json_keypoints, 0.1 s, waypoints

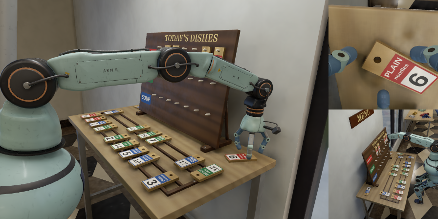R 652 -193 789, 0 0 -100, -89 45 0, 74, tips 0 -44 146, 39 23 146, -39 23 146. Base. Camera -85 -668 1201, 54 79 -29, 82 -57 1
{"arm": {"points": [652.3, -193.0, 909.1, 694.2, -214.0, 789.1, 610.4, -171.3, 789.2], "thumb": [0.0, -44.4, 146.2], "index": [39.2, 22.6, 146.3], "middle": [-39.3, 22.9, 146.3]}, "base": [0.0, 0.0, 0.000]}

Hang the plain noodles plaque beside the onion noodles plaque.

{"arm": {"points": [652.4, -192.8, 893.1, 685.3, -210.0, 773.1, 619.4, -175.3, 773.2], "thumb": [0.0, -32.4, 146.2], "index": [29.2, 16.6, 146.3], "middle": [-29.3, 16.9, 146.3]}, "base": [-0.2, -0.1, 0.000]}
